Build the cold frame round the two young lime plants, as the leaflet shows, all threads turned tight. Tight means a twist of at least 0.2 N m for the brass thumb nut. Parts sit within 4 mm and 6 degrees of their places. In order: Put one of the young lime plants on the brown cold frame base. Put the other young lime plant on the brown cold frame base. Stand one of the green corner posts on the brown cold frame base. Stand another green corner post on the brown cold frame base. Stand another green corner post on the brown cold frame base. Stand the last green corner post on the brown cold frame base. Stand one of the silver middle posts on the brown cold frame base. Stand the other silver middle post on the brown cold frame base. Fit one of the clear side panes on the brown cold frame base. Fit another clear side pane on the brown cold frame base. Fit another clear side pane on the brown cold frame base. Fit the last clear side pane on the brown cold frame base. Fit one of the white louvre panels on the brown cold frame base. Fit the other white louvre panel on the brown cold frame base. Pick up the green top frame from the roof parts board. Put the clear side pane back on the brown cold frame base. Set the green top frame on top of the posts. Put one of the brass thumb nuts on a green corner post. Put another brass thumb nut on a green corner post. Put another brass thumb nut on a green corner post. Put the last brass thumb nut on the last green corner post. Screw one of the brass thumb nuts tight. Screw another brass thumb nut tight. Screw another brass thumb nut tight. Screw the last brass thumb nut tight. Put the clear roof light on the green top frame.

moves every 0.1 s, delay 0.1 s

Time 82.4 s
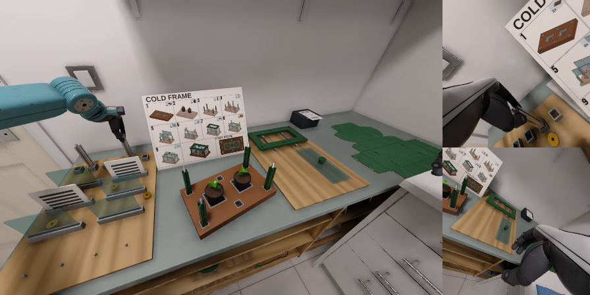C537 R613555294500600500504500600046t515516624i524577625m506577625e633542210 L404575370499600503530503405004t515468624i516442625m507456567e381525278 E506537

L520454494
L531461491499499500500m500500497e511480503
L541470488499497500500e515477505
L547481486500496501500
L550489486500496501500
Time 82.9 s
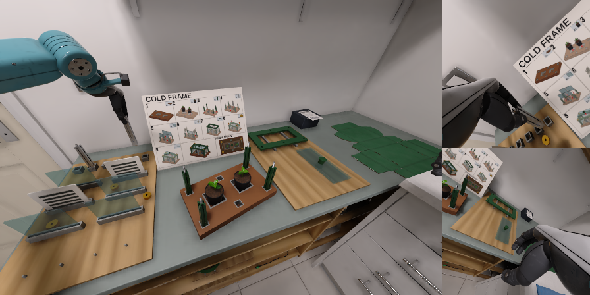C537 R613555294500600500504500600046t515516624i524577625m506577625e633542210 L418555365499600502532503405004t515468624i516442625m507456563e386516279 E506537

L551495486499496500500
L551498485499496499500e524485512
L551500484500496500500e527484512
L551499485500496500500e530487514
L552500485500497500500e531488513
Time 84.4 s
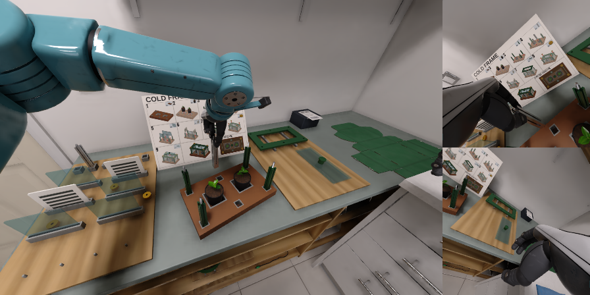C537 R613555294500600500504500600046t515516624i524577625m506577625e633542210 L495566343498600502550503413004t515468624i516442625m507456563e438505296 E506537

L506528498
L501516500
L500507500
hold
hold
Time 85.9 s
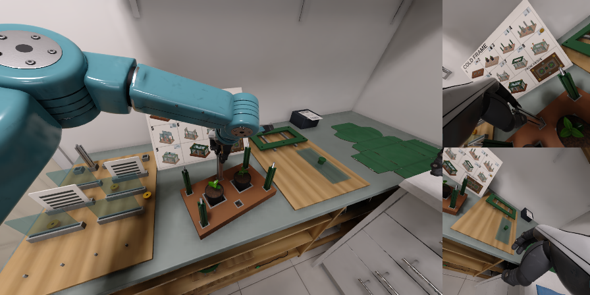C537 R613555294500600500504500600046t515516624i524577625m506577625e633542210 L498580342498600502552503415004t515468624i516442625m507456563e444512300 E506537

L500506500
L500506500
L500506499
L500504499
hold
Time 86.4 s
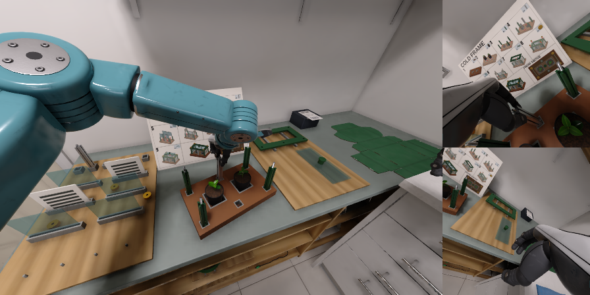C537 R613555294500600500504500600046t515516624i524577625m506577625e633542210 L497583342498600502552503415004t515468624i516442625m507456563e444513301 E506537

hold
L500499500t503485495i502513495m500499499
L500498500t501493498i501506498
Lt499500500i500499500m500501500
L500496500t500501500m500501501
L500489500t500502500i500499500
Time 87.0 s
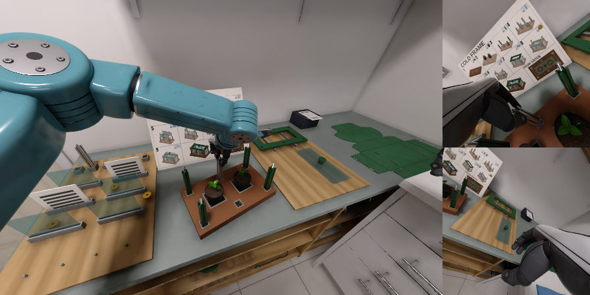C537 R613555294500600500504500600046t515516624i524577625m506577625e633542210 L497583342498600502552503415005t515468624i516441626m507455563e444514301 E506537

L500478500t500499500i500501500
L500465501t500501500i500499500
L496456501t500504500i499494500m500500502e496479490
L481462502t500504500m500500504e481480490
L464476504500502500500t500502500e466486492
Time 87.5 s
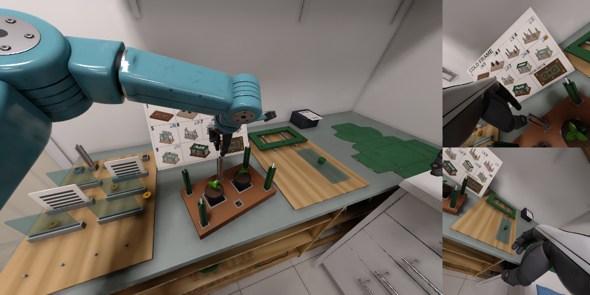C537 R613555294500600500504500600046t515516624i524577625m506577625e633542210 L497569342498600502552503415009t515471624i516439626m507456564e442507298 E506537

L451490507500503500500i500498500m500501507
L445500507500503500500
L444504507500503500500m499500505
L444505507500503500500e450506487
L444504507500503500500m500499502e451507483
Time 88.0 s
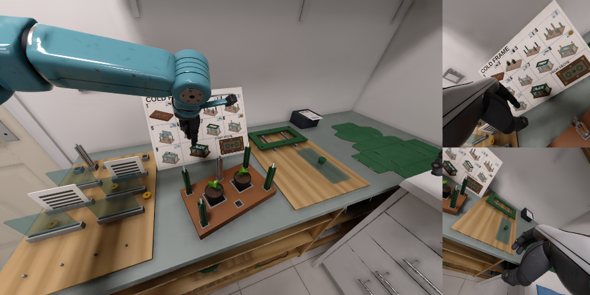C537 R613555294500600500504500600046t515516624i524577625m506577625e633542210 L473563345498600502548503412013t515473624i515434626m507457572e418505293 E506537

L444504507500503501500e453510481
L444504508499503501500m500500501e456513480
L444504508499503500500e460515479
L444504507500503500500e461516476
L444505507501503500500e464518475
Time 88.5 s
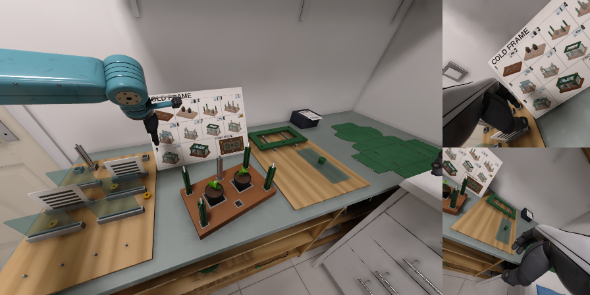C537 R613555294500600500504500600046t515516624i524577625m506577625e633542210 L446565348498600502544502410013t515473624i515433626m506456574e394511283 E506537

L444504507501503500500e468517474
L444504507500503500500
L444504507500503500500
L444505508500503500500
L444504508
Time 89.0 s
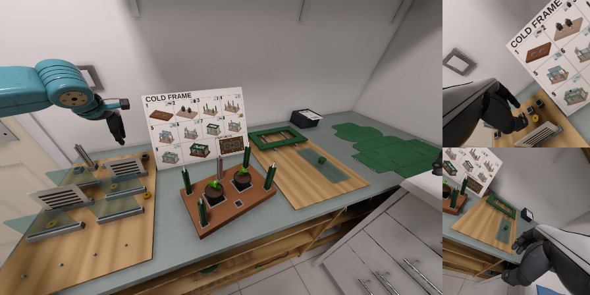C537 R613555294500600500504500600046t515516624i524577625m506577625e633542210 L413567352499600502538502407013t515473624i515433626m506457574e378520270 E506537

L444504507501502501500
L444504507501503501500
L444505507
L446507507500502500500
L451508506500503500500
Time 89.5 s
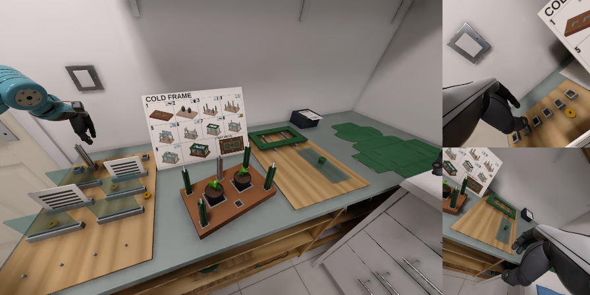C537 R613555294500600500504500600046t515516624i524577625m506577625e633542210 L384570357499600502533502406013t515473624i515433626m506457574e371529262 E506537

L464509505
L478509503501502501500
L490506502
hold
L500500500500500500500
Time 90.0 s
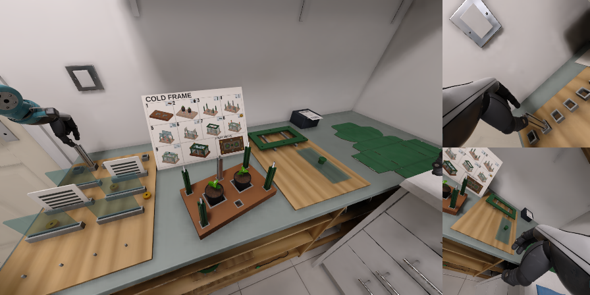C537 R613555294500600500504500600046t515516624i524577625m506577625e633542210 L368574359499600503529503404013t515473624i515433626m506457574e370532262 E506537

hold
hold
L500509500
L500517500t500497500i500504500
L500520499t500495500i500506500
L500517499t500495500i500506500
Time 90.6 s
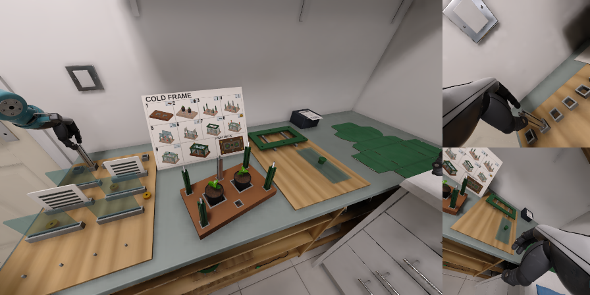C537 R613555294500600500504500600046t515516624i524577625m506577625e633542210 L367579359499600503529503404010t515471624i515435626m506457574e370533262 E506537

L500511500t500495500i501506500
Lt500495500i501506500
Lt500497499i501504499
Lt501491497i501510496m500500498
Lt501485495i502515494m500500497
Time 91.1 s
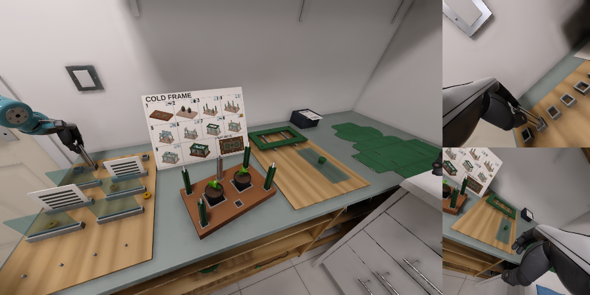C537 R613555294500600500504500600046t515516624i524577625m506577625e633542210 L367582359499600503529503404004t515468625i516441626m506457574e369534261 E506537

Lt502484494m500500497
Lt502483494i503516494m500500497
L500495500m500500497
L500486500t502485495m500500497
L502473500m500500497
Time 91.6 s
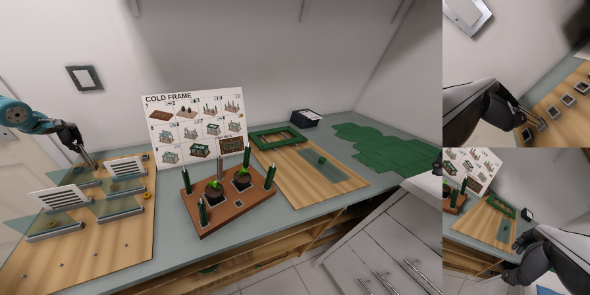C537 R613555294500600500504500600046t515516624i524577625m506577625e633542210 L367582359499600503529503404003t515466624i516442626m506456570e369534261 E506537

L505460500e504485502
L512453499m500500497
L523454498
L535462498499499500500m500500497
L544471498499498500500
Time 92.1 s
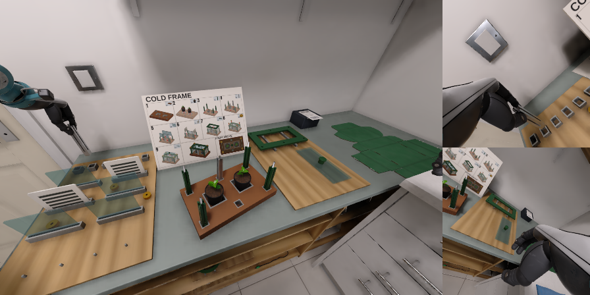C537 R613555294500600500504500600046t515516624i524577625m506577625e633542210 L374560358499600503530503405003t516467624i516442626m506456565e371528262 E506537

L550481498500497500500
L553490497500497500500t502484495m500499498e509486509
L554496496e511486512
L554498496500498500500e514485515
L554500496500498499500e516485516
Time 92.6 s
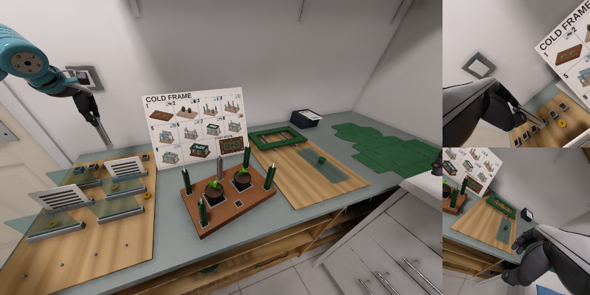C537 R613555294500600500504500600046t515516624i524577625m506577625e633542210 L398553357499600503533503406003t516467624i516442626m506455563e376521267 E506537

L555500495499498499500
L554500494499498500500
L554500492500498500500
L554500490500498499500e525484518
L553500488500497499500e527483517
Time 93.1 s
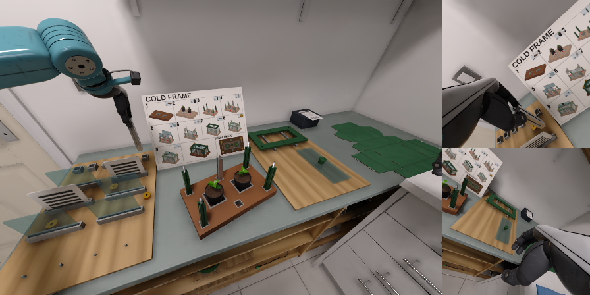C537 R613555294500600500504500600046t515516624i524577625m506577625e633542210 L430553353499600503538503407003t516467624i516442626m506455562e386513277 E506537

L553500486e530483517
L552500484499498500500
L552500482499498500500
L551500480500498500500
L550500479500498500500e536486511
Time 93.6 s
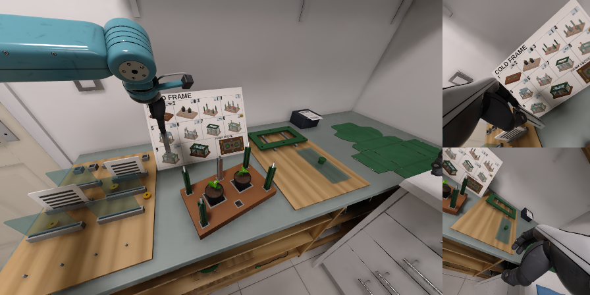C537 R613555294500600500504500600046t515516624i524577625m506577625e633542210 L457553345499600502542503409003t516467624i516442626m506455562e402505286 E506537

L549500477500498500500e539485509
L549499476499498500500e541487508
L548499474499498499500e542489506
L548500474500497499500
L547500474
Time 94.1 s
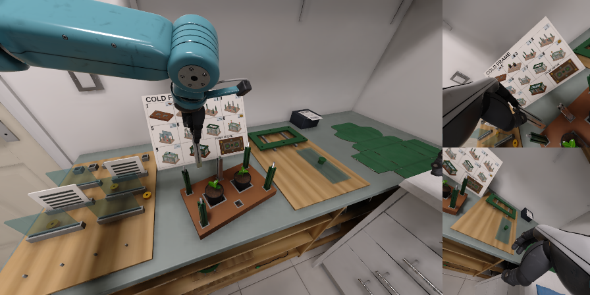C537 R613555294500600500504500600046t515516624i524577625m506577625e633542210 L483553332499600502546503411003t516467624i516442626m506455562e422498290 E506537

L548501473500498500500
L547501473499498500500
L543510475499498500500e545500497
L537524479500498500500e540508500
L526537486e529525512
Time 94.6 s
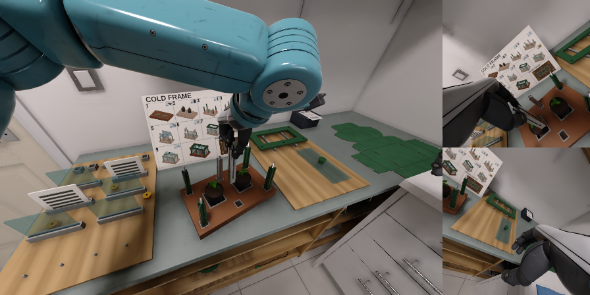C537 R613555294500600500504500600046t515516624i524577625m506577625e633542210 L507556318498600502549503413003t516467624i516442626m506455562e446496290 E506537

L514544493e514539522
L505541497e506543523
L501531499500500499500e502535517
L500518500e499522510
Lt503484495e499511505
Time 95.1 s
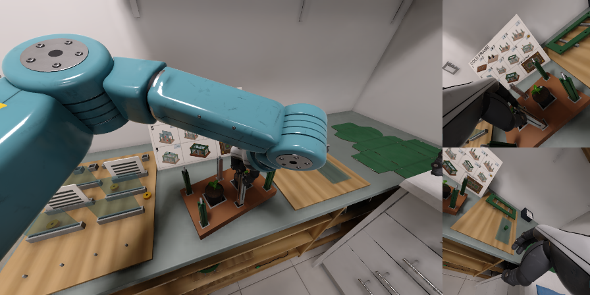C538 R613555294500600500504500600046t515516624i524577625m506577625e633542210 L513576315499600502550503413003t516467624i516442626m506455562e455514299 E506537

hold
hold
hold
L500500500
L499501500500500501500
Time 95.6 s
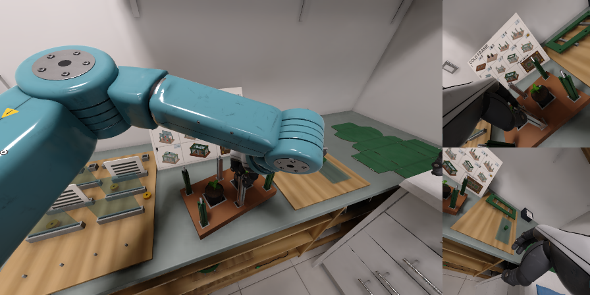C537 R613555294500600500504500600046t515516624i524577625m506577625e633542210 L513576315499600503550503413003t517467624i516442626m506455562e455516300 E506537

L499501499501499502500
L499503499
L499504500
L499506501e501509503
L500506500e501512504
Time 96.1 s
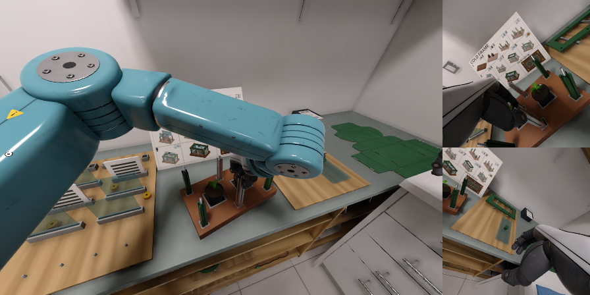C537 R613555294500600500504500600046t515516624i524577625m506577625e633542210 L512578315497600503551504414003t517466624i516442626m506455562e456516300 E506537

L500506500e500512504
L500505500
L500505500
L500506500
L500506500
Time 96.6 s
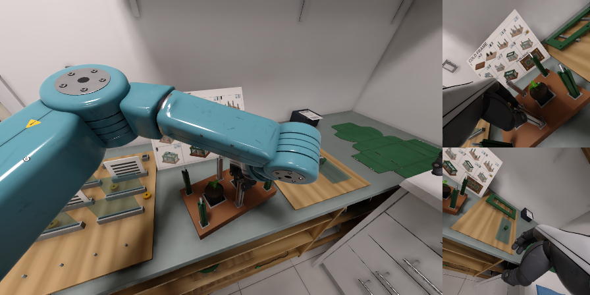C537 R613555294500600500504500600046t515516624i524577625m506577625e633542210 L512580315497600503551504414003t517467624i516442626m506455562e456521301 E506537

L500505499
L500503499
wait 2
L500499500t502486496i502514495
Lt501494498i501506498
L500498500t500501500i500499500
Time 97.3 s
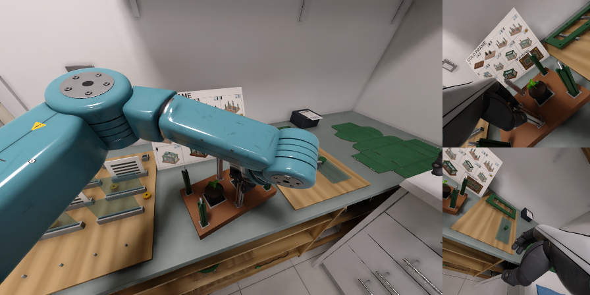C537 R613555294500600500504500600046t515516624i524577625m506577625e633542210 L512582315497600503551504414003t517467624i516442626m506455562e456522302 E506537

L500497500
L500490500t500501500i500499500
L500481501t500502500i500498500
L500470501t500504500i499496500e498479494
L500466500t499503500i499495500m500501505e499470489
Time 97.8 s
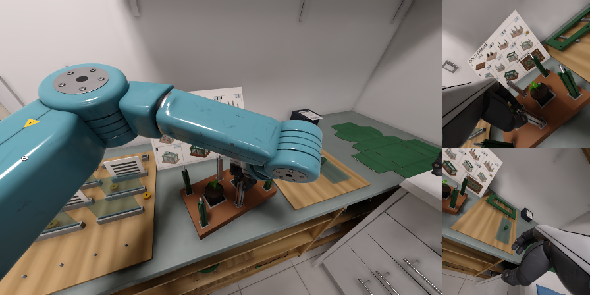C537 R613555294500600500504500600046t515516624i524577625m506577625e633542210 L512578315497600503551504414007t516469624i516439626m506455562e455520301 E506537

L500474499m500501504e499477491
L500487499t499500500m500501508e501489495
Lm500500505
Lm500500503
L500500500m500500502
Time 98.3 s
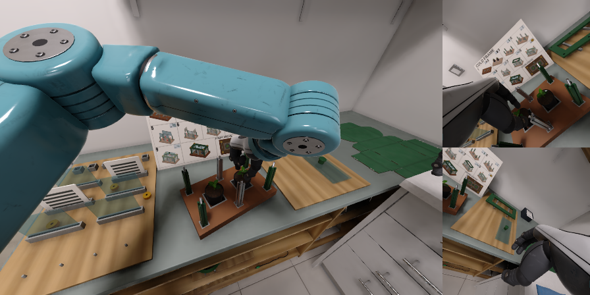C537 R613555294500600500504500600046t515516624i524577625m506577625e633542210 L512568315497600503551504414012t515472625i516434626m506457570e455511298 E506537

Lm500500502
Lm500500502
Lt500501500i500499500m500500502
Lt499509502i500489502m499499513
Lt499524502i501475502m498491533
Lt500532500i504468499m497457548
Lt501530496i507474496m498443537
